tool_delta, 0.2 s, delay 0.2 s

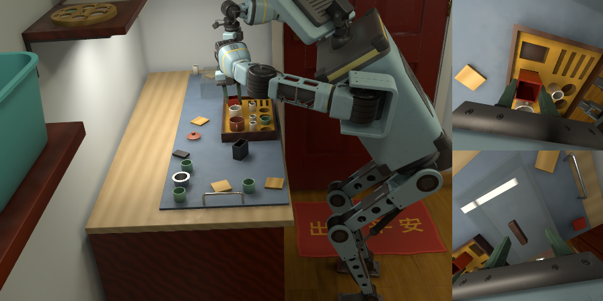R -21 775 2092, 0 100 1, 35 -1 94, 72. L -31 848 1802, 7 100 -6, 100 -7 -2, 41. Base. Camera 931, -4 52 86, 100 7 0

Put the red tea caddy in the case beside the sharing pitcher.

R500500500 L503498501502501500490
